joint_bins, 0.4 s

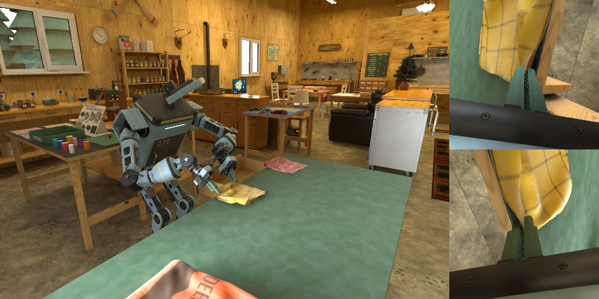R joints 73 30 -36 100 20 -70 -53, 687 -218 820, 78 7 -62, 62 -1 78, 3. L joints 104 9 -83 79 28 -54 -16, 685 -72 822, 73 -35 -58, -62 0 -78, 3. Torso joints 321. Base. Camera 1418 -1097 1374, -59 76 -29, 79 61 -2

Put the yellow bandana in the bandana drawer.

156 124 131 123 157 88 119 12 150 125 136 122 179 110 107 0 129 128 128 128
